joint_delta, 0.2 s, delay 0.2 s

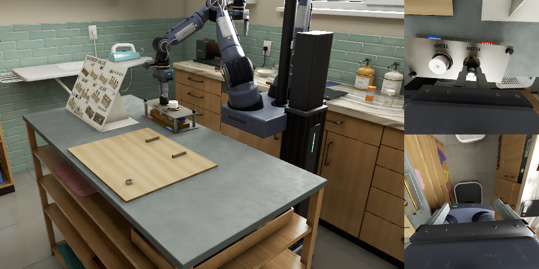R joints -42 10 -3 90 -15 92 39, 348 -81 366, 0 0 -100, 0 -100 0, 110. L joints -33 52 -97 114 49 62 7, 339 405 125, 0 0 -100, 100 -7 0, 21. Torso joints 562. Base. Camera -947 1272 563, 70 -60 -38, -65 -76 1

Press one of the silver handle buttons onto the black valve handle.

L485495482493486516510490 B500500500
